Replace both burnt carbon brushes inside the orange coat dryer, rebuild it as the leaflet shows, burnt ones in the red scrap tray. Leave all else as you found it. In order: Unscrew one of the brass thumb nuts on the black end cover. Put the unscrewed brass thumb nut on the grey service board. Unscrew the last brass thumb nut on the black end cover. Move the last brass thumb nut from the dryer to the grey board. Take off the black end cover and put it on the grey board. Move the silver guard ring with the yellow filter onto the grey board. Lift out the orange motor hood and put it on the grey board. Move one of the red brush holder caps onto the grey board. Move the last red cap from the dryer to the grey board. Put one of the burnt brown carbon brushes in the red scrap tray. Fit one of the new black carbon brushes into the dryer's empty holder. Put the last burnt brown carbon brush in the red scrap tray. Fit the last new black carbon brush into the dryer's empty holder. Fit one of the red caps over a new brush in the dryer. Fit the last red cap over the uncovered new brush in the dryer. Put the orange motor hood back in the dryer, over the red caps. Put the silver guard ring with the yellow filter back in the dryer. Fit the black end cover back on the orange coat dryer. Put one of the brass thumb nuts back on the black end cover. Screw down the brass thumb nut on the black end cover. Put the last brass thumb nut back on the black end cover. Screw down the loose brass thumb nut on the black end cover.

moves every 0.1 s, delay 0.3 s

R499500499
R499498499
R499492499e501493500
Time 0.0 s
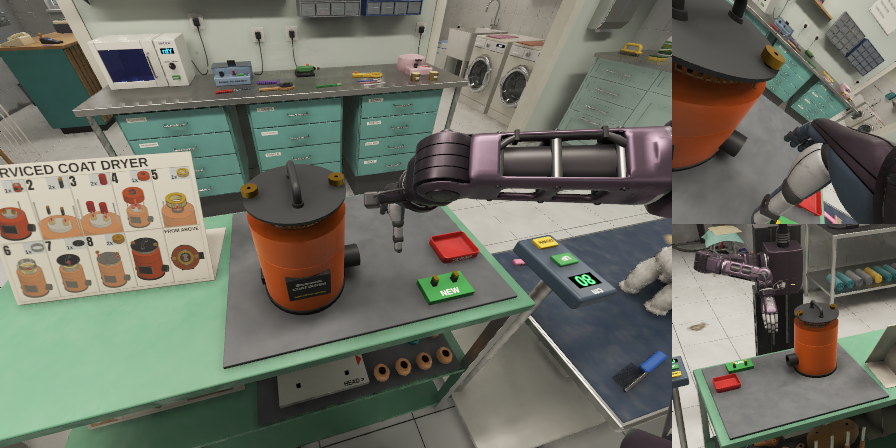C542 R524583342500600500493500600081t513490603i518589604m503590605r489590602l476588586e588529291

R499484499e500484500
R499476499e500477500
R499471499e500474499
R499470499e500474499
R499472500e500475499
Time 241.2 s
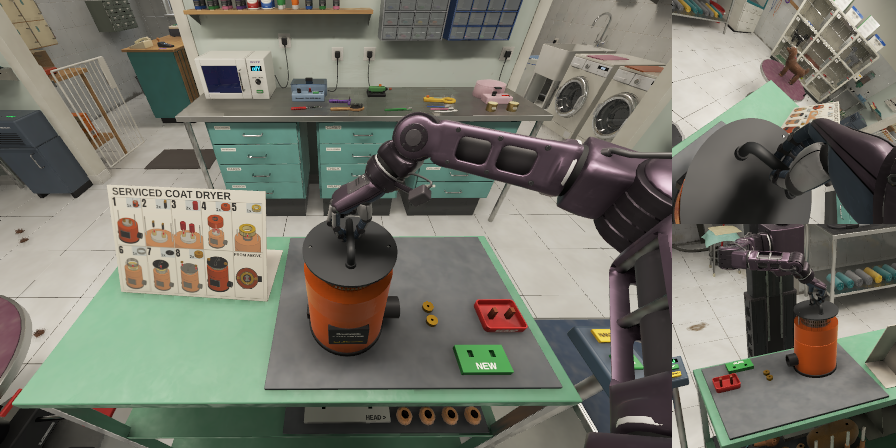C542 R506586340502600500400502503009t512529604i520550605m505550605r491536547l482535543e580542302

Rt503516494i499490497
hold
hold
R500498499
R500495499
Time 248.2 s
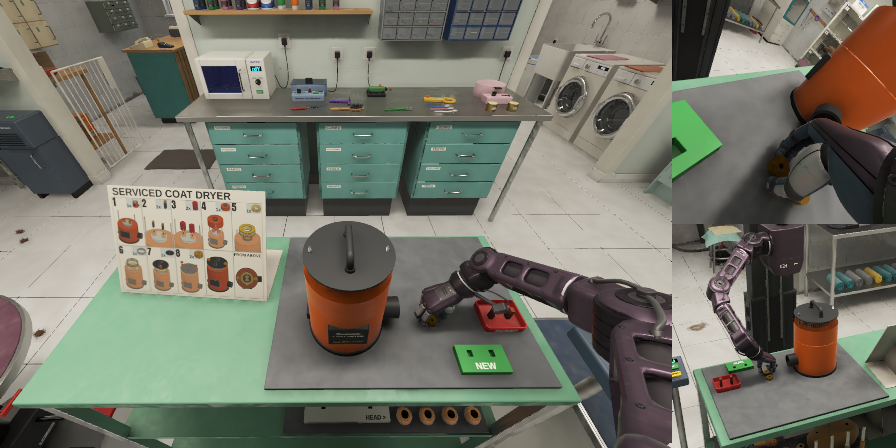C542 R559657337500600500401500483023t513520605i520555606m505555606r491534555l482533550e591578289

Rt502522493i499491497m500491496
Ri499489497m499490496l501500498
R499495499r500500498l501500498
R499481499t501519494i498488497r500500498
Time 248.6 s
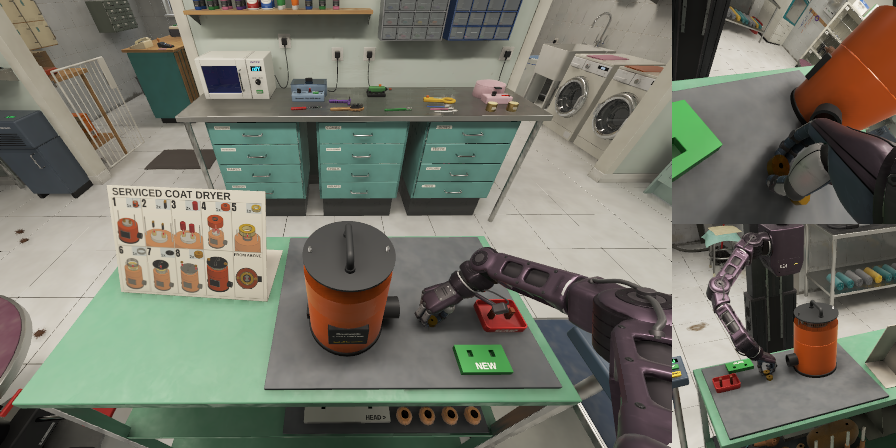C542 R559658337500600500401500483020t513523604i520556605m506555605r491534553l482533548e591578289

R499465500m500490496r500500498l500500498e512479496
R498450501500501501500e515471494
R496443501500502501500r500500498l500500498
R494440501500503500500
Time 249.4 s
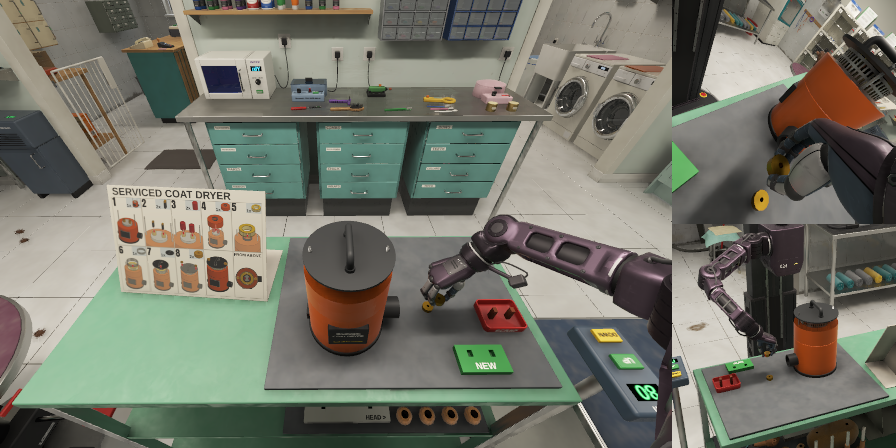C542 R557628338500600500401500487019t513523604i520555606m505554605r492533549l482533544e599563285

R493440502499504500500e502478497
R490441502499504500500e499480501
R484442502r500501499l500501499e496478503
R474447502e491478509
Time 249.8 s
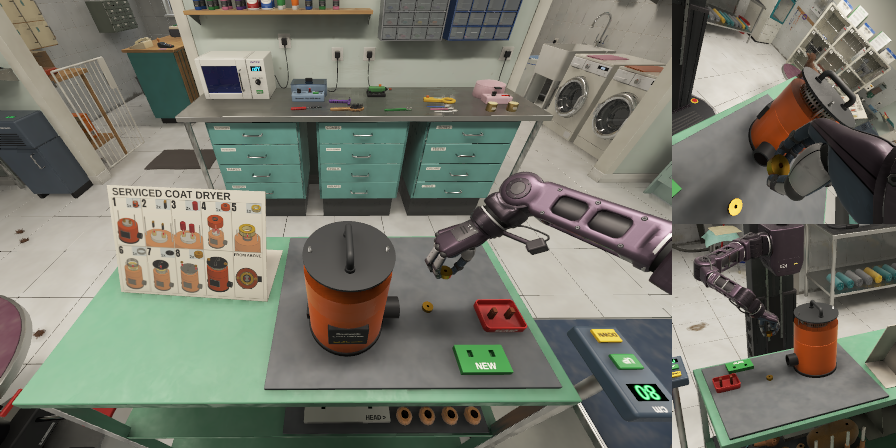C542 R555605339500600500400500492019t513523604i520555606m505554605r492534548l482534543e601554283

R463455501500497500500e485476515
R452468500500492500500e479479521
R444480499500488500500m500491497r500501499e473484526
R441491499500487500500e468492530
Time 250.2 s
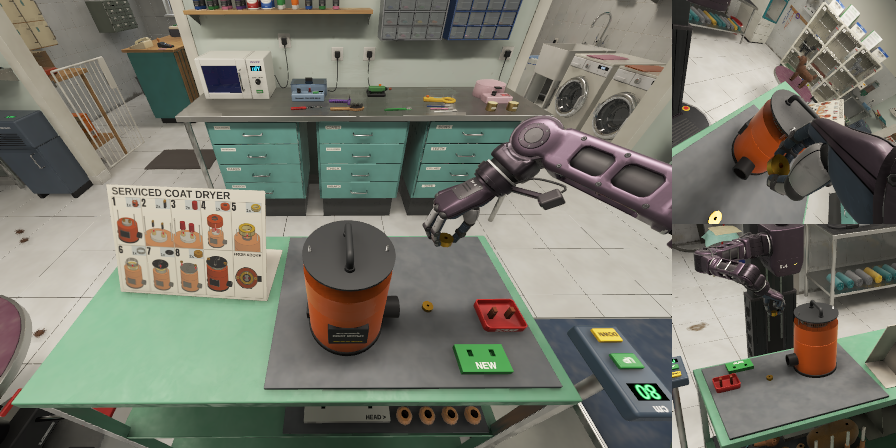C541 R546584340500600500400500493019t513523604i520555606m505554605r492535547l482535543e598545286

R439497499500487501500e465494529
R439499499500487501500e462495528
R439499499500487501500e459497527
R439499498500487500500e455499526
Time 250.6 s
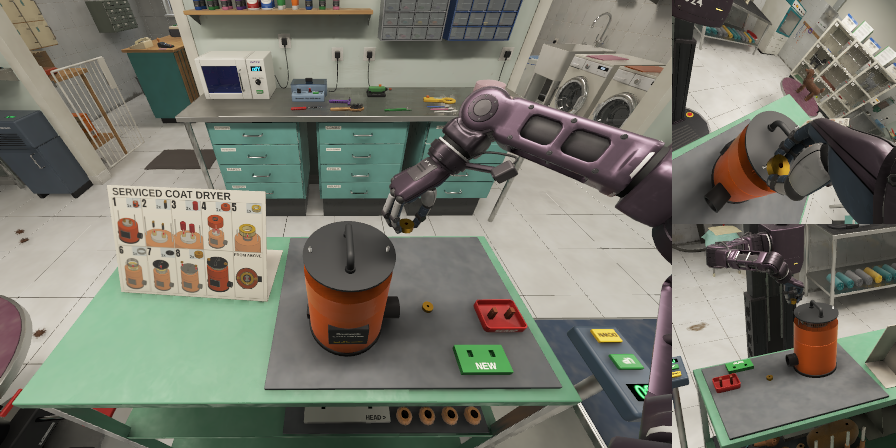C542 R521579340500600500404500474019t513523604i520555606m505554605r492536547l482535542e586540297

R439500498500487500500e452499523
R441504498501487500500e450500520
R449510498501488500500
R467519498501489501500
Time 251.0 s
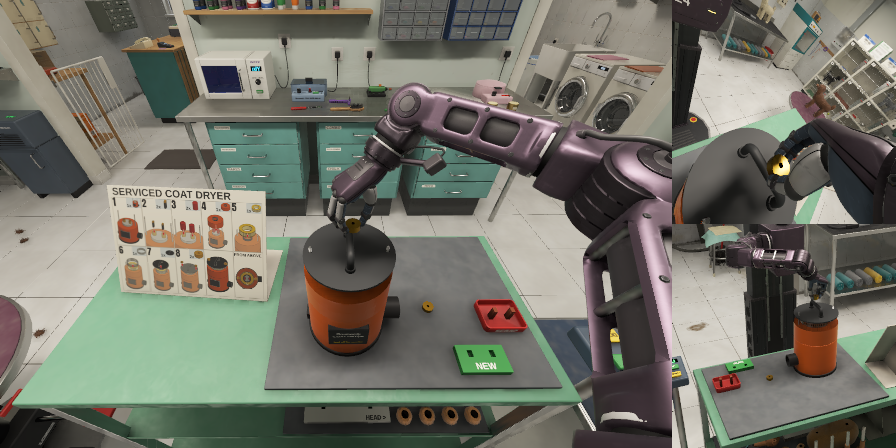C542 R501579340501600499409500459019t513523604i520555606m505554605r492536547l482535542e568539307

R485524498500492501500
R497517498
R500506499
hold
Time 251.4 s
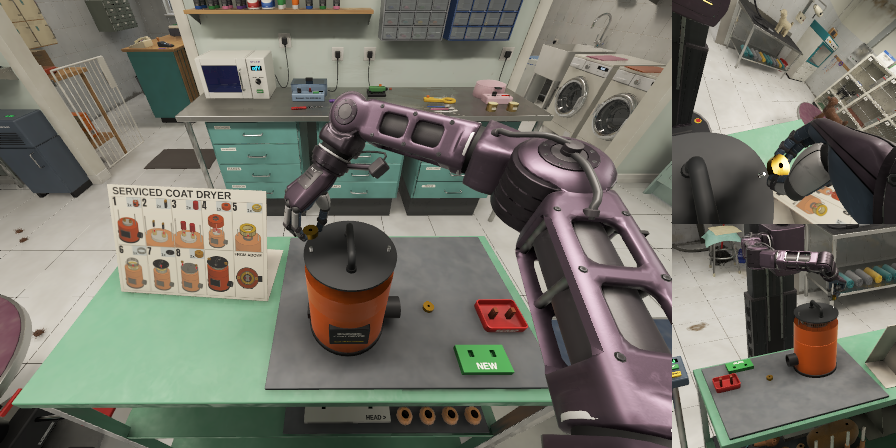C542 R487586340500600499416500446019t513523604i520555606m505554605r492536547l482535542e555543312

hold
R498500499
R499503499501499499500
R499506499
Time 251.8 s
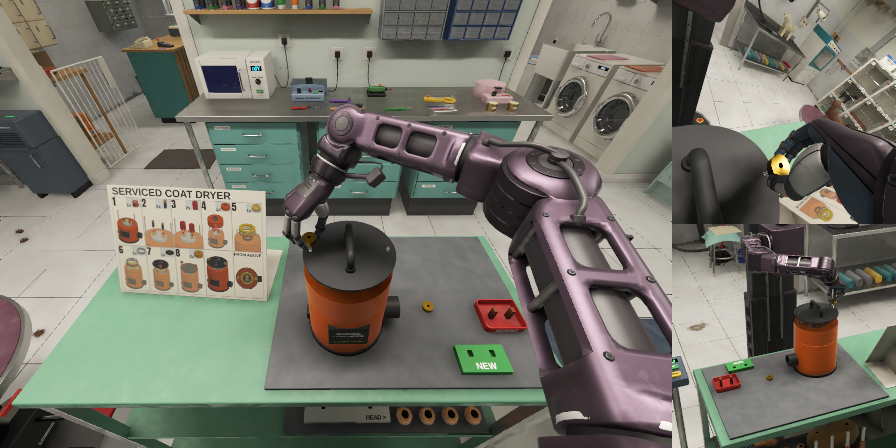C542 R487587340500600500416500445019t513523604i520555606m505554605r492536547l482535542e555544313

R499507498
R498506498
R499505499
R499504499
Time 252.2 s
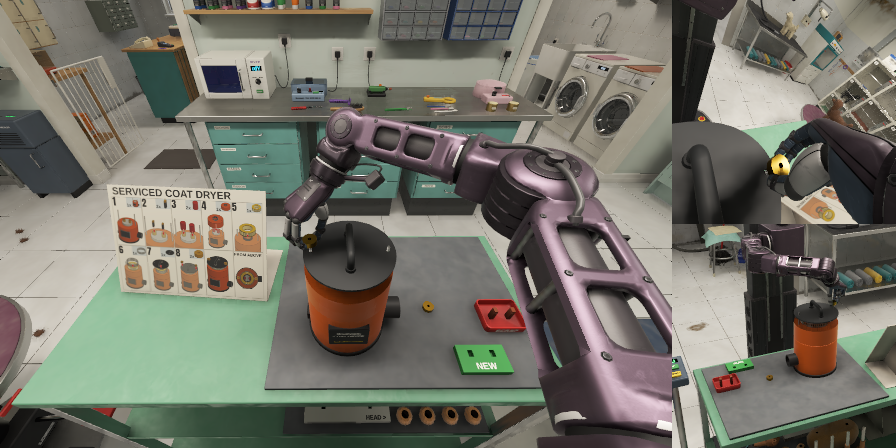C542 R487589340501600500417501445019t513523604i520555606m505554605r492536547l482535542e555545313

hold
hold
hold
R499502499t501522492i499487495m499489495
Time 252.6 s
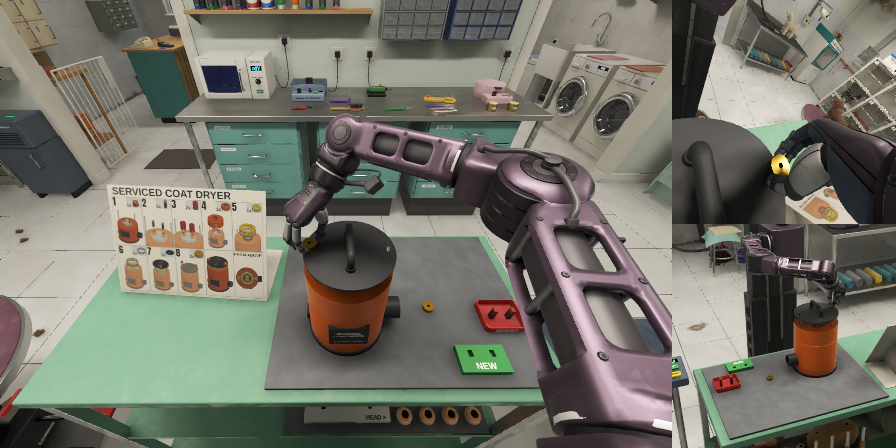C542 R487591340501600500417501445019t513523604i520555606m505554605r492536547l482535542e555546313

R499504499500503500500
R499504499500523500500t501520494i498488496m500490496e518493495
R499501499500545500500t502519494i498490497m500492497e533481488
R500500499501557500500t502520494
R500501499501558500500t502519494
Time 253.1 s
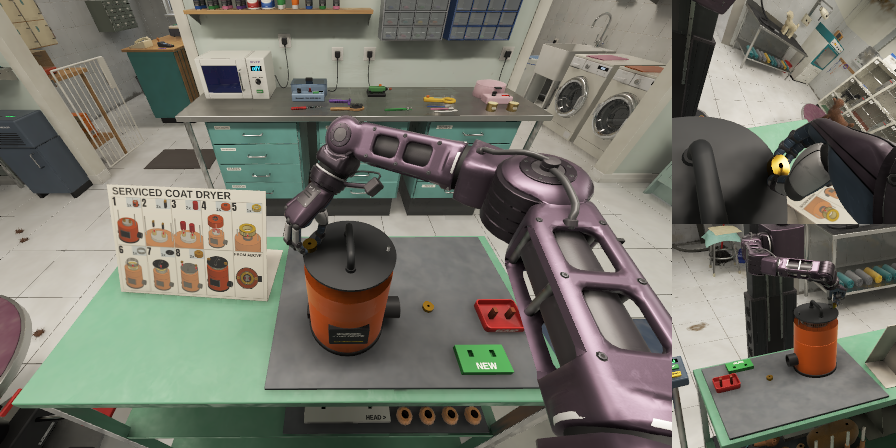C542 R487592340501600500411501454019t512522604i521554605m505553605r492536547l482535542e557546312

R499501499500551501500e507453484
R499501499500542501500e489445484
R499501499500536500500t503518495m500492497
R500500499500534500500t504518495e471453484
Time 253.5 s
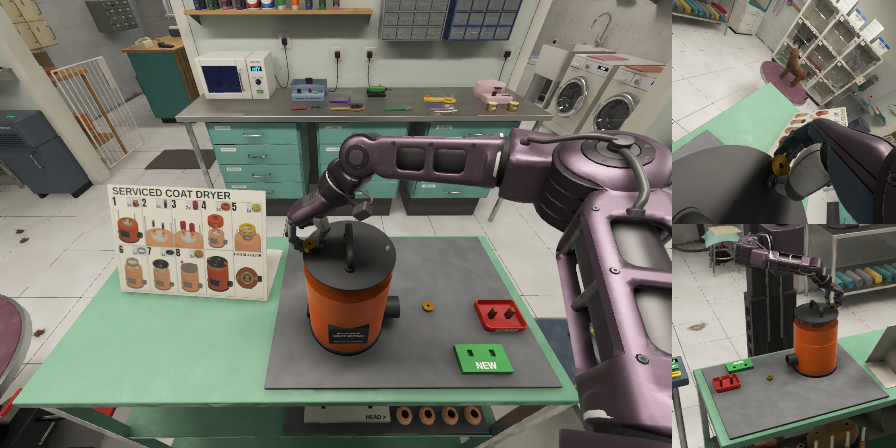C541 R487592340502600501402501518019t511522604i520554605m505554605r492536547l482535542e566532306

R500501498499534500500e480474491
R500501498500535500500e492497500
R500501499500537500500e497511508
R500500499501545500500
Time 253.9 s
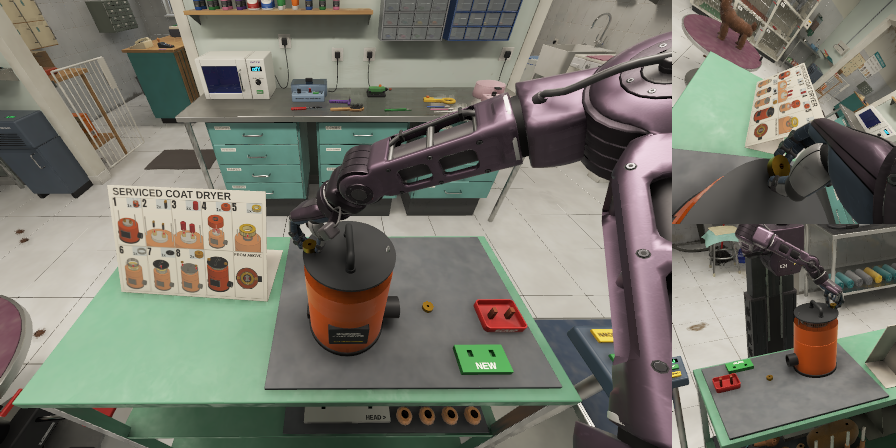C541 R487592340501600500422501563019t511522604i520554605m505554605r492536547l482535542e557514301

R499501498500554499500
R499501498501560499500
R499501498500562499500
R499501498500562499500e444496498
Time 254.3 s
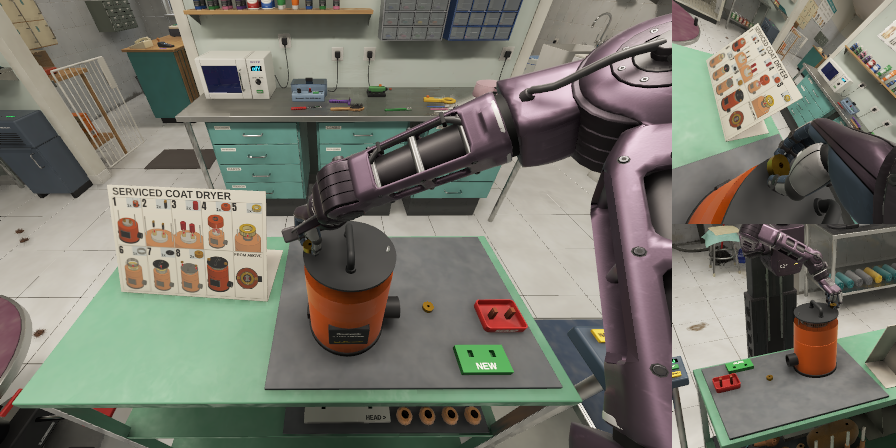C542 R487592340500600499466501594019t513523604i520555605m505554605r492536547l482535542e551516303

R499501498500562499500t503515495i498491497m500493497e441497494
R499501498500563499500t501507498i499496499m500497499e441499491
R499501498500560499500t500499500i500501500m500501500e441499486
R498500498500524499500t500498500i500503500m500503500e471497491
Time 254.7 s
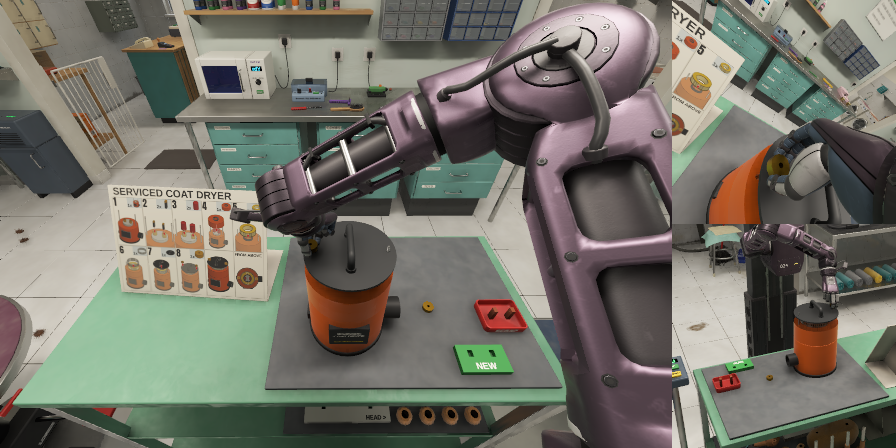C541 R487592340500600499546501589019t513522604i520555605m505554605r492536547l482535542e531514303

R498499499500480500500t500503500i499500500m500499500r500498506l501498505e514499503
R500499499499449500500t502514497i499493499m500493498r500498508l501498507
R500499499499440501500t502523493i498487497m499488496r500499504l500499504
R499499498500439500500t503527490i498486496m499487495r500501499l500501499e557503507
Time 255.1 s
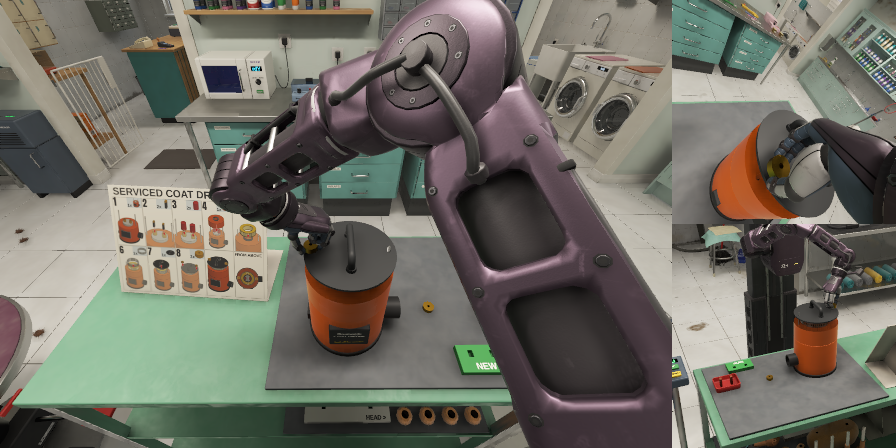C541 R488593340501600500585499553024t512520604i520557605m505557605r492536547l482535542e522514301

R498499498500441500500t502527490r500500498e566520513
R498499499500476500500i499486495r500500498
R499500499500520501500t501523491r500500498l500501498e486504503
R497500499500551500500t500520493i499489496m501492496e450490494
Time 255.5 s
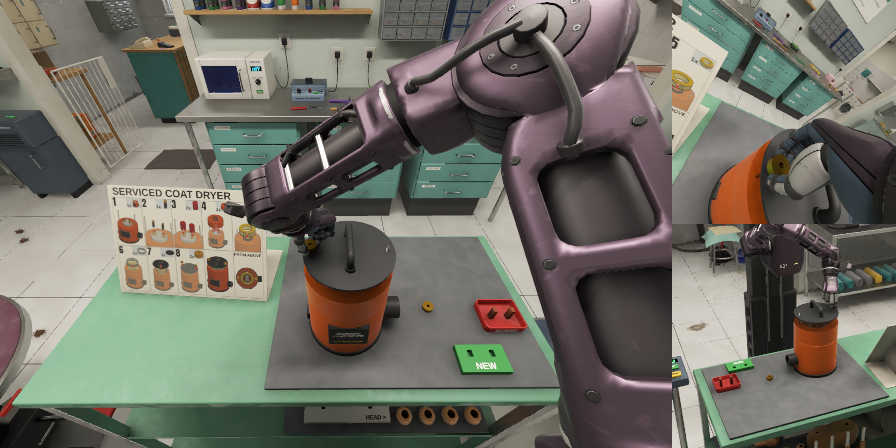C541 R487592340501600499521500598019t513524604i519556606m504554605r492534551l482533546e543515304

R497500499501560499500t500515496i498492498m500494498r500500498e441491490
R499499499501563499500t502506499i499497500m500497499r499500500e441497489
R500500499500560500500t504499500i500501500m499499500r500500501l500500501e443498485
R499500499500525500500t503497500i500503500m500501500e473496491
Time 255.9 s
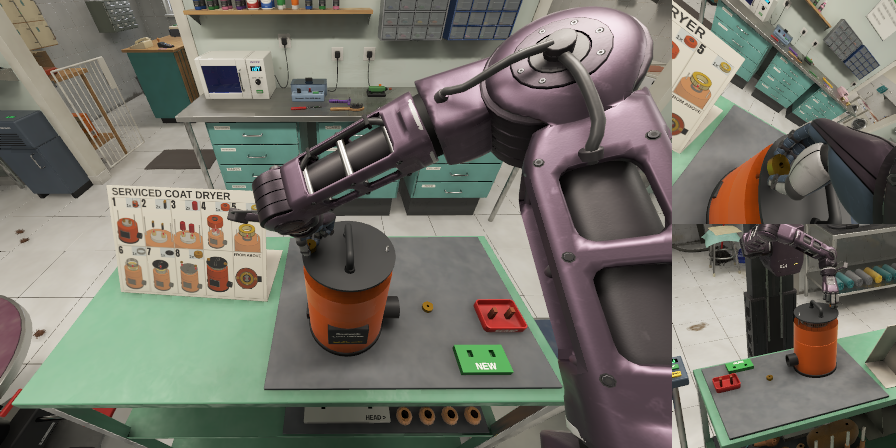C541 R487592340500600499546501589019t510523604i521555605m505554605r492534549l482535544e530515303

R499499499500480500500t502496500i500505500m500504500e516498503
R500499499500449500500t501493500i500508500m500507500r500500502l501499502
R501500499500439501500t500495500m501507499r500500503
R499500498500438500500t500498500i500502500l500500502e561507510
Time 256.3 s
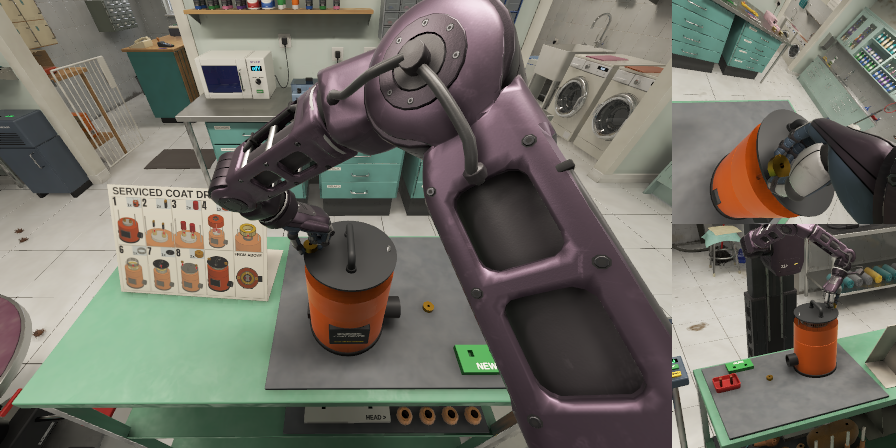C541 R488593340500600499585500553024t512521604i521558606m504556606r492534550l482535545e521514301

R498499498500437500500m501501500r500500503l500500502
R500499500500438501500i499499500
R501499500500438501500
R500500499500443500500r500500501l500500501
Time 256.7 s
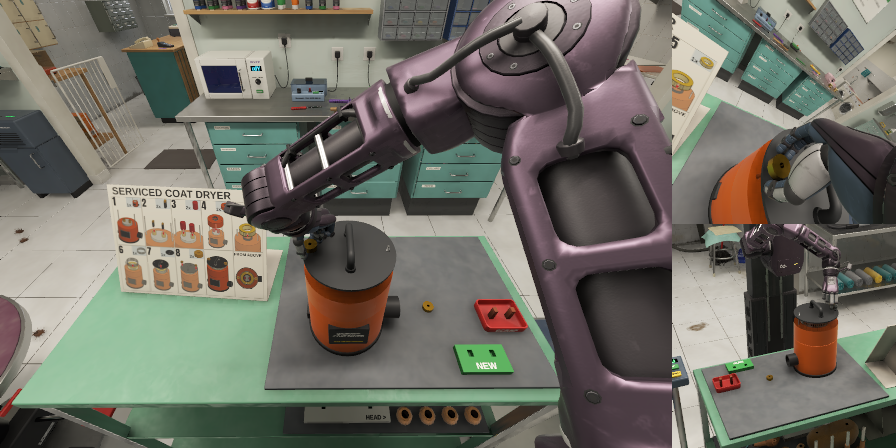C541 R487592340501600499511501599035t513516604i521563606m505564605r492534553l482534548e542515304

R499500498500450500500e530509497
R499500499500455500500
R498499500500457501500l500499501e524528505
R498499501500459501500e526549511
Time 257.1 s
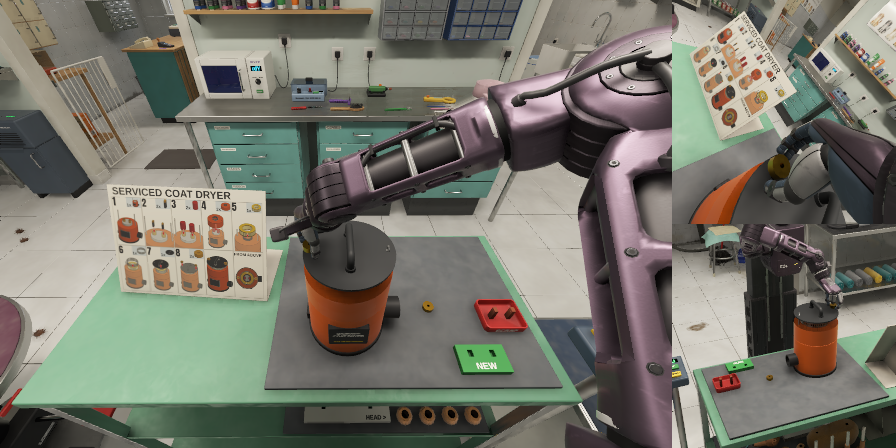C542 R487592339502600500438501579035t513516604i520563606m505563605r492534555l482534549e559520303

R500500501499458501500t500505500i500494500m500495500e520562514
R501500501499453500500
R500500499500447500500t500505500i500494500m500495500
R498500498500442500500t500504500i500495500m500495500
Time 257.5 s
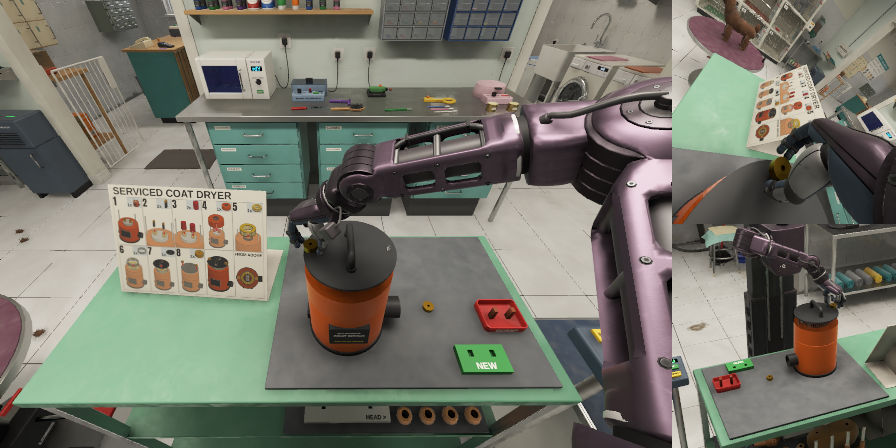C541 R487592340501600500408501540034t513516604i520563606m505563605r492534555l482533550e568535307

R498501498500441500500t500504500i500498500m500499500e461517514
R499500498500457501500t500504499i500497499m500498499
R499499499500479501500t500514495i499493497m500494497r500500498l500500498
Rt500524491i499488496m499489495l501500498
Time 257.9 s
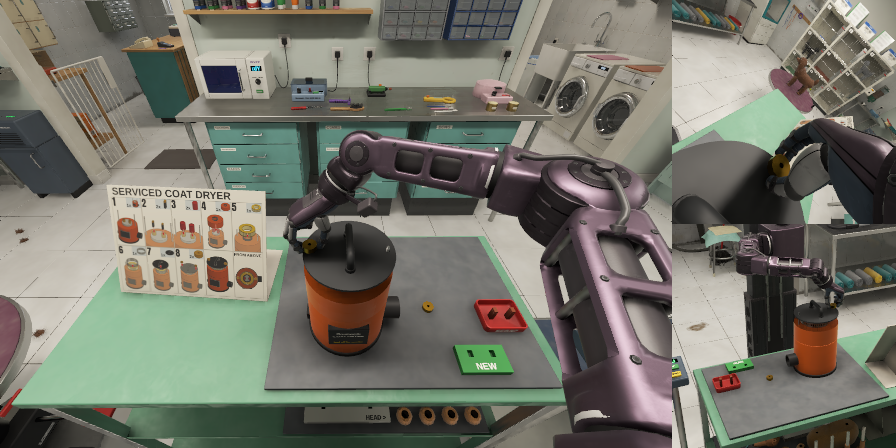C542 R487592340501600500405501470023t513521605i520556606m505557606r492534555l482533550e559549312

Rt501525490i499488496m499489495r500500498
R498499499t500524491i498487496m499488495r500500498l501501498
Rr500500498
R498499499501501499500r500500498l500500498
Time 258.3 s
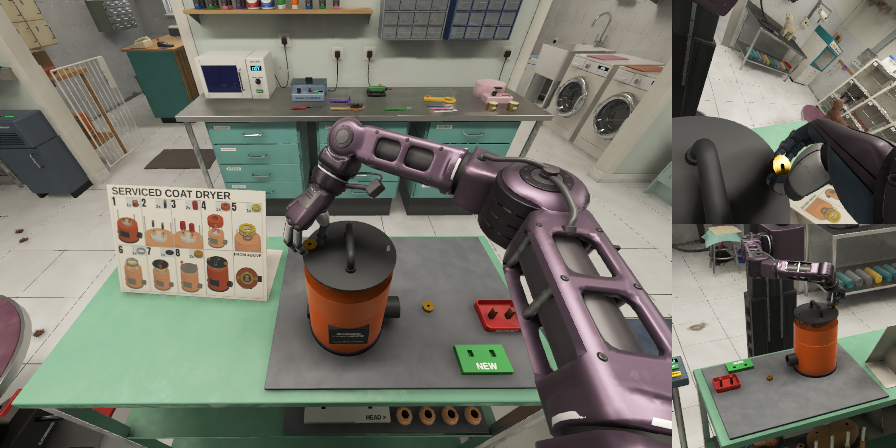C542 R487592340500600499417499444019t514524604i520555605m505556605r492534553l482533548e555549313

R498500500501519499500r499500498l500500498e516492495
R498500500501541499500
R499500500501556500500t500525490m501489496r500500498l500500498e538476485
R499500500501558500500e526462484
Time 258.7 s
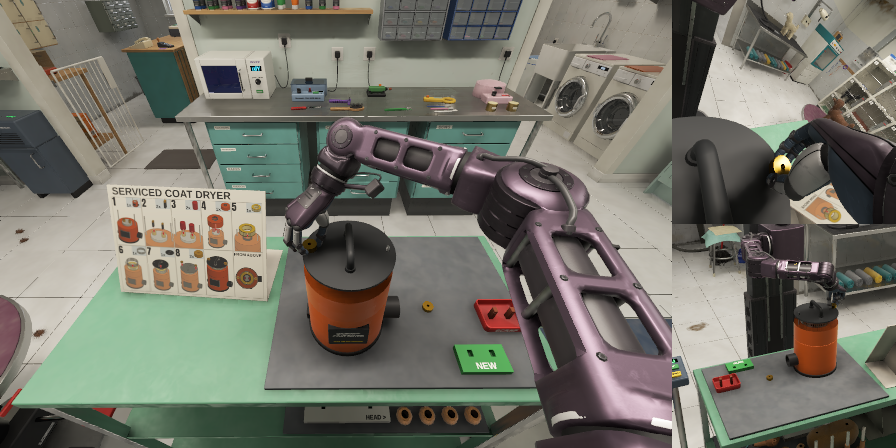C542 R487592340501600500413501450019t514523604i519554605m504555604r492534551l482533546e557548313

R499500500501554501500
R499499500500548501500i499489496r500501498l500501499e498449485
R499499500500543501500t501524491
R500500500500542500500t502523492i498490497m499489496e486471493
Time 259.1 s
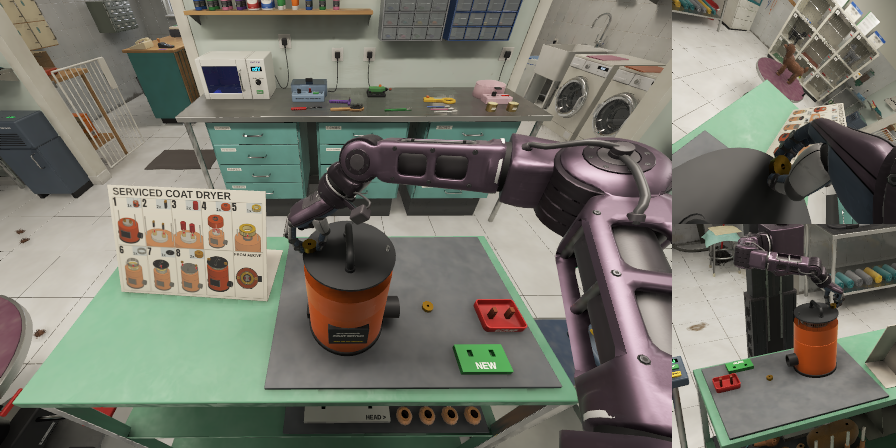C541 R487593340501600500405501530019t512523604i520554605m506556605r492534549l482533544e567535307

R500500500500544500500t502521493i498491498r499501499l500501499e491496501
R500500500500546500500t503519494i498492498m499490496
R500500500501552500500t503517495i499492498m499491497
R500500500501558500500t502515496i499493498m499492497r500501500e459489506
